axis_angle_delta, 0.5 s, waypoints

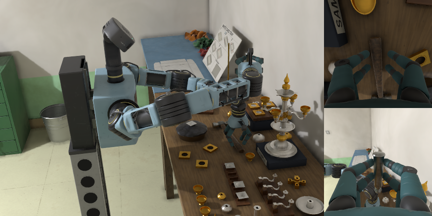R 561 -92 438, 26 96 -3, 97 -26 2, 14, tips 18 -14 131, 19 17 130, -19 16 130, -19 -15 130. L 555 2 38, -1 3 -100, -100 -2 1, 38, tips 19 28 131, 19 -26 131, -19 -26 131, -19 25 131. Base. Camera 96 -1447 967, 8 89 -45, 99 -12 -6

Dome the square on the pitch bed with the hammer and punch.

right position: 0.0 0.0 0.1; rotation: -0.69 -0.70 0.19 0.1; gripper: 0.0; thumb: 0.0 2.8 -1.6; index: -0.1 -4.2 -2.9; middle: 0.1 -4.4 -3.4; ring: -0.1 4.2 -3.3
left position: 0.3 -0.6 0.1; rotation: 0.32 -0.09 0.94 3.2; gripper: 4.1; thumb: 0.0 0.1 0.0; index: 0.0 -0.3 0.1; middle: 0.0 -0.5 0.0; ring: 0.0 0.4 0.0
base: 0.0 0.0 0.0
